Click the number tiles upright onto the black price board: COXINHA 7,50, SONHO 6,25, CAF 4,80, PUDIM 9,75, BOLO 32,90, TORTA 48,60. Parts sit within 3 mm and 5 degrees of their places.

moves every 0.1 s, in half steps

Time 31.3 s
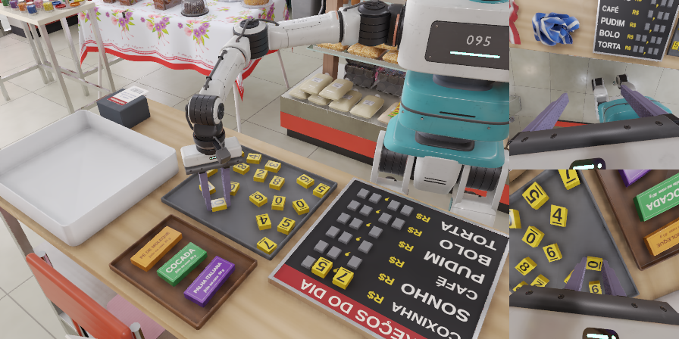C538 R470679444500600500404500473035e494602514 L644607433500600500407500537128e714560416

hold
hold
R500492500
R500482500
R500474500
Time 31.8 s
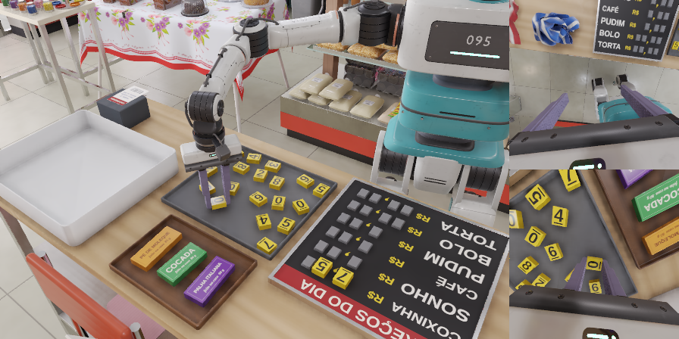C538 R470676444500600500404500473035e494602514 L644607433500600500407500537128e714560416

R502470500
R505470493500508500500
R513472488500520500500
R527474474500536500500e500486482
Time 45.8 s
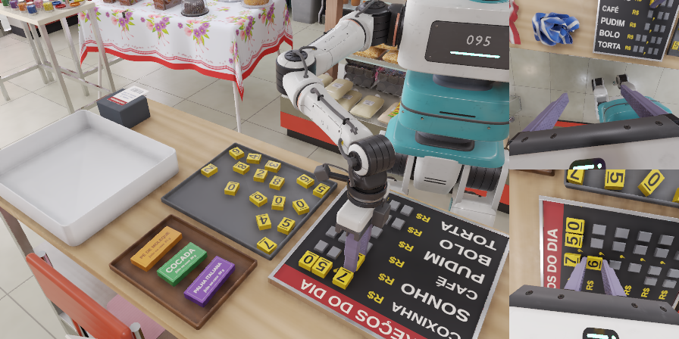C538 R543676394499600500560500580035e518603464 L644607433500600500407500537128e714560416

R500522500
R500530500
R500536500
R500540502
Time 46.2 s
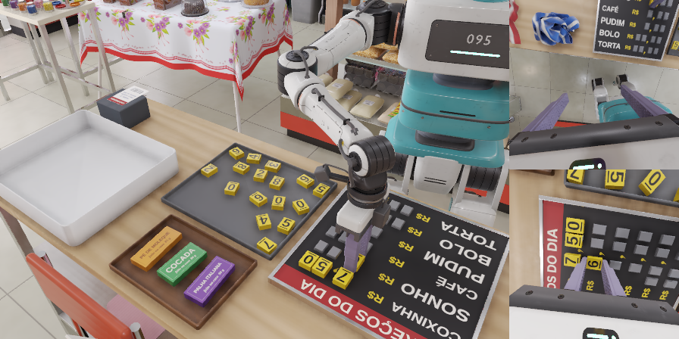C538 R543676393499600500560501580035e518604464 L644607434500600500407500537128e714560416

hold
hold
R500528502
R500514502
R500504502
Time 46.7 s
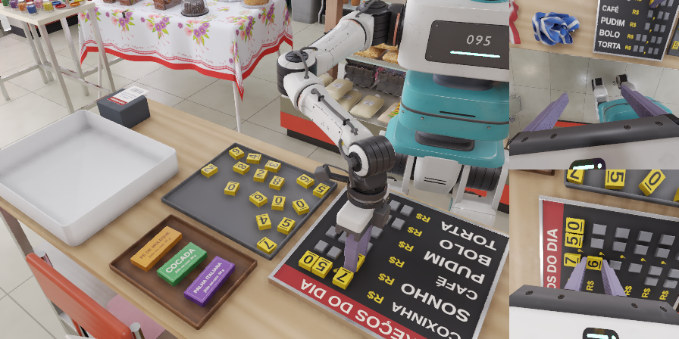C538 R543676393499600500560500580035e518604464 L644607433500600500407500537128e714560416

R500498502
R500496500
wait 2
R500498500500500500510
R500500502500500500506
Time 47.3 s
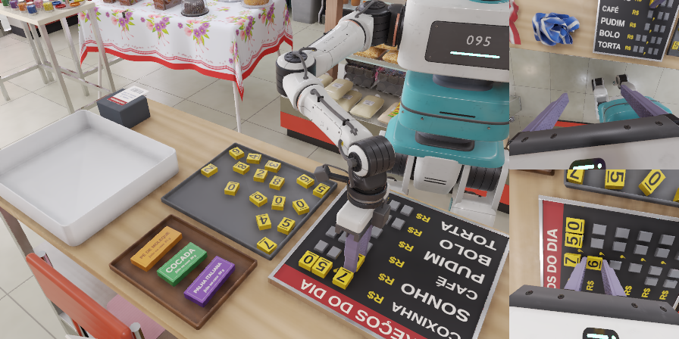C538 R543676393499600500560500580035e518604464 L644607433500600500407500537128e714560416

hold
hold
hold
R500500500
hold
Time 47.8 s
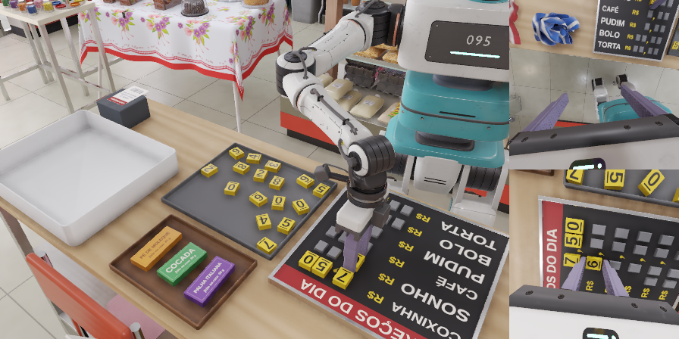C538 R543676394499600500560500580041e518604464 L644607433500600500407500537128e714560416

hold
hold
R500492500e500486498
R500484500e500484498
R500474500
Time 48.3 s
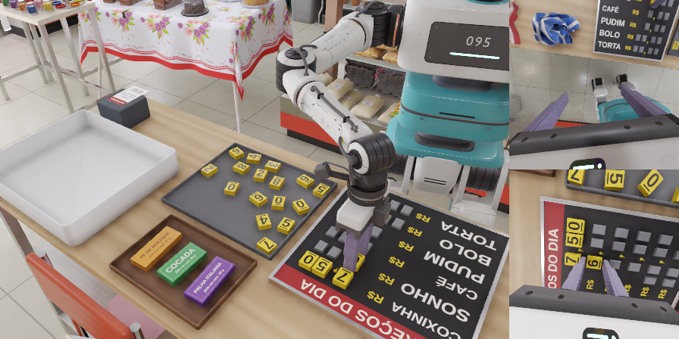C538 R543674394499600500560500580041e518602464 L644607433500600500407500537128e714560416

R498474502500500500503
R491478509
R480484519
R461488540500502500500
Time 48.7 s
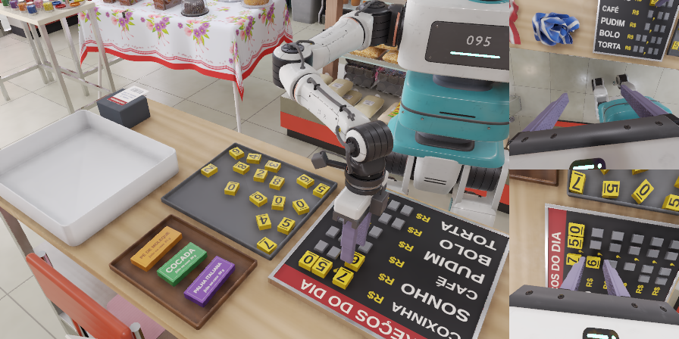C538 R542670395499600500560500580044e515600466 L644607433500600500407500537128e714560416

R443490558
R431494572500502498500
R422496581502504498500e445496584
R419498586502504500500e451492587
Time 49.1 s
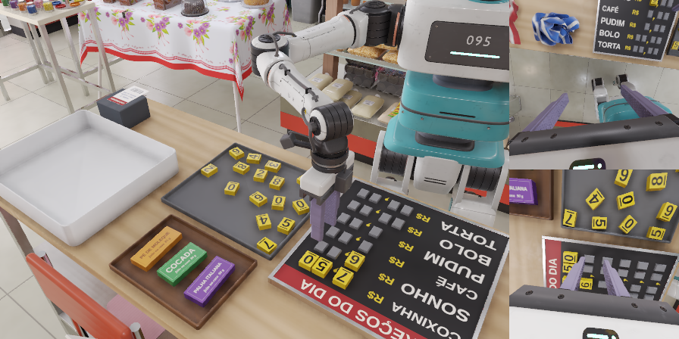C538 R526668411500600500562500579044e503599483 L644607433500600500407500537128e714560416

R419500584500504500500
R419500584502504500500
R419500584502504500500
R421502584502504500500
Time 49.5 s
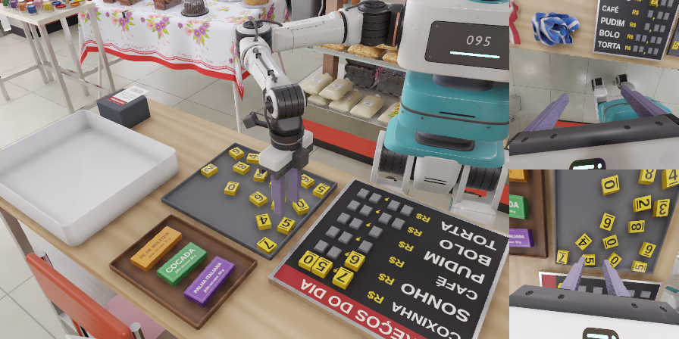C538 R508668430500600499564500577044e495599504 L644607433500600500407500537128e714560416

R419500586502504502500
R419500586502504502500
R419500584500504500500
R419500584500504500500
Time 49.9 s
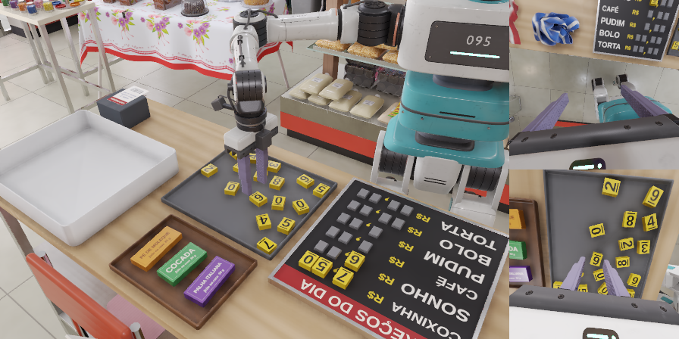C538 R490668449500600499567500575044e494599524 L644607433500600500407500537128e714560416

R419500584
R421502584502504500500
R421504584
R427508575500504502500
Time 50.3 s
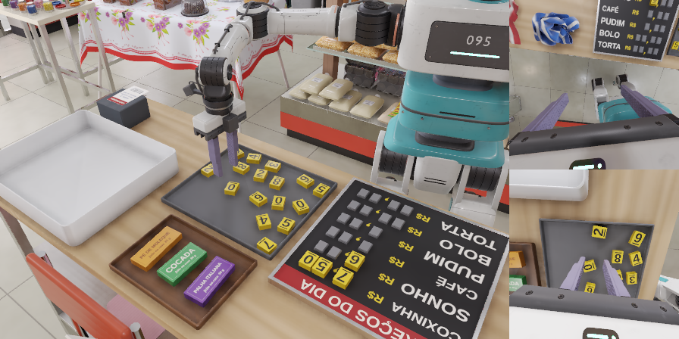C538 R472668468500600500568500573044e496599539 L644607433500600500407500537128e714560416

R438510563500504502500
R456512544
R474514528
R489514512
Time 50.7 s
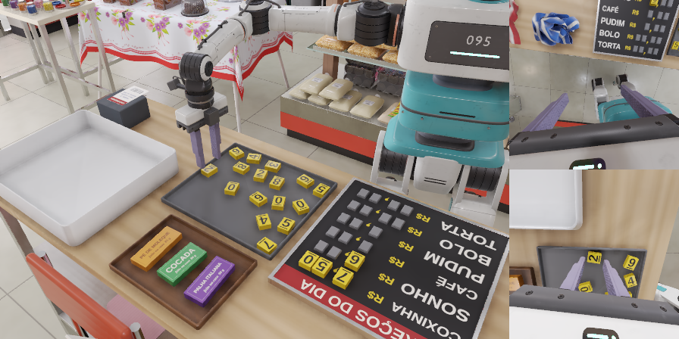C538 R462671478500600500570500572044e497598545 L644607433500600500407500537128e714560416

R498512502
R500508500
hold
hold
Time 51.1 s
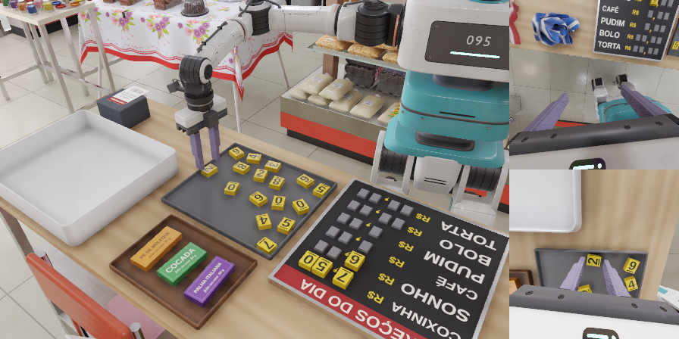C538 R461673479500600500570500572044e497599545 L644607433500600500407500537128e714560416

hold
hold
R500508498
R500516498
R500524498
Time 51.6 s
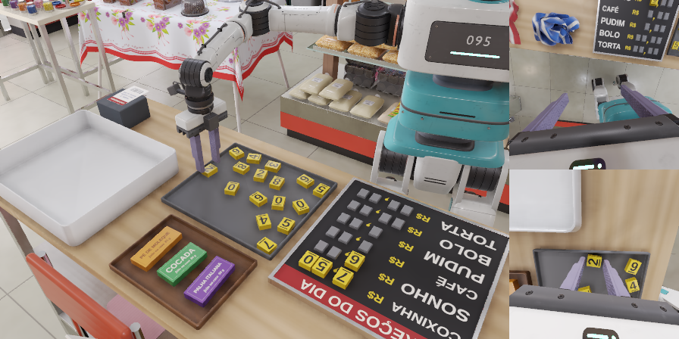C538 R461675478500600500570500572044e497599544 L644607433500600500407500537128e714560416

R500526500
R500520500
R500512500
hold
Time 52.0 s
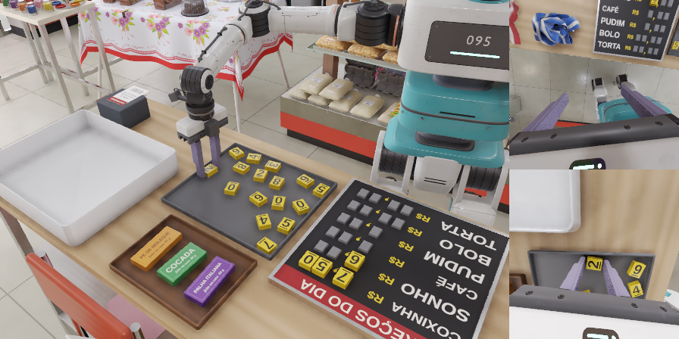C538 R461679478500600500570500572044e497599544 L644607433500600500407500537128e714560416

hold
R500500500500500500481
hold
hold
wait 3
